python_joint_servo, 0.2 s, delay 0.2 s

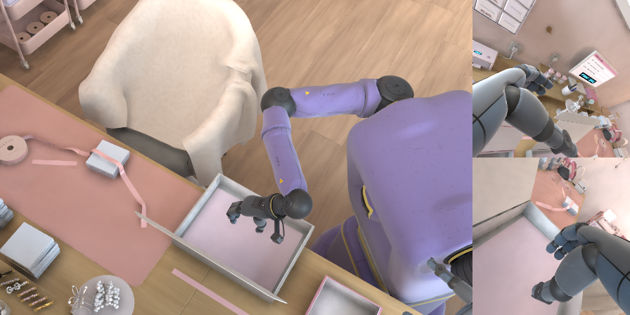R joints 109 11 -92 99 60 -112 124, 571 -51 89, 3 -2 -100, 75 -66 4, 53, tips 17 6 106, 26 74 107, 7 74 107. L joints 128 79 -33 133 96 -95 143, 394 308 472, 66 -72 -22, -66 -70 29, 83, tips 17 11 104, 26 -92 107, 7 -92 107. Torso joints 154. Camera 831 490 1287, -20 -52 -83, -97 24 8
right.servo_j([1.895, 0.188, -1.609, 1.731, 1.046, -1.946, 2.162])
right.gripper.move(0.053)
right.move_thumb(0.017, 0.006, 0.106)
right.move_index(0.026, 0.074, 0.107)
right.move_middle(0.007, 0.074, 0.107)
left.servo_j([2.232, 1.387, -0.581, 2.322, 1.675, -1.662, 2.496])
left.gripper.move(0.083)
left.move_thumb(0.017, 0.011, 0.104)
left.move_index(0.026, -0.092, 0.107)
left.move_middle(0.007, -0.092, 0.107)
torso.move(0.154)

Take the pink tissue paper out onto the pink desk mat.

right.servo_j([1.909, 0.173, -1.725, 1.700, 1.113, -1.843, 2.259])
right.move_thumb(0.017, 0.007, 0.105)
right.move_index(0.026, 0.075, 0.107)
left.servo_j([2.230, 1.387, -0.581, 2.322, 1.675, -1.660, 2.495])
